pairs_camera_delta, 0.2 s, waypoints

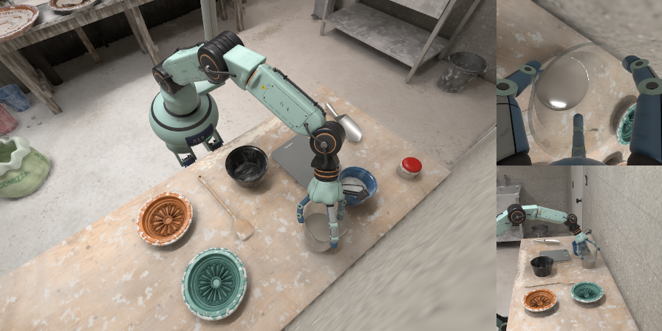R 213 166 679, 9 91 40, -86 27 -44, 119, tips 0 -65 148, 64 34 148, -57 31 147. Camera 1637, -6 -54 -84

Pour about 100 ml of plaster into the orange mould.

position x=+0 y=+1 z=+4 rotation rx=-0.1 ry=-0.2 rz=+0.0 grip=-13 thumb thumb_x=+0 thumb_y=+3 thumb_z=+1 index index_x=-6 index_y=-3 index_z=+2 middle middle_x=+6 middle_y=-3 middle_z=+1
